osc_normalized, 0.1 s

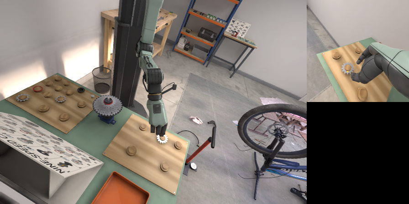R 620 -103 76, 7 24 -97, 94 -33 -1, 24, tips 20 25 148, 20 84 150, 8 52 89, -13 49 80. Base. Camera 900 -448 637, -56 48 -68, 43 87 26

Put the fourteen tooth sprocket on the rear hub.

[0.034, 0.036, -0.053, 0.008, -0.002, 0.025, 0.54, 0.000, 0.000, 0.000, 0.000, 0.000, 0.000, 0.000, 0.000, 0.000, 0.000, 0.000, 0.000, 0.000, 0.000, 0.000]
